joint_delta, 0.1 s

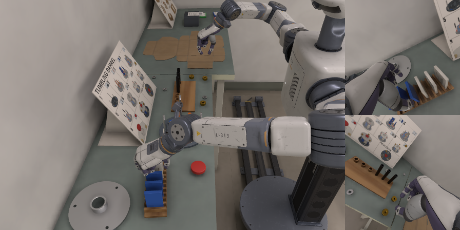R joints 84 88 -65 130 -103 77 -137, 441 -352 174, 1 0 -100, 100 0 1, 12, tips 15 28 124, 15 66 126, 7 43 74, -10 40 66, -21 39 59. L joints -38 127 27 102 92 -35 53, 600 333 134, 2 -17 -98, -99 -12 0, 44, tips 15 -7 125, 15 -87 125, 6 -43 74, -10 -40 66, -21 -39 60. Torso joints 625. Base. Camera 455 856 771, 11 -77 -63, -99 -10 -5

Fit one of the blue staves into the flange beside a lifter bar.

R500500500499500500500499t500500500i500499500m500500500r500501500l500501499 L494556478512428485570499t500500500i500500500m500500500r500500500l500500500 B500500500
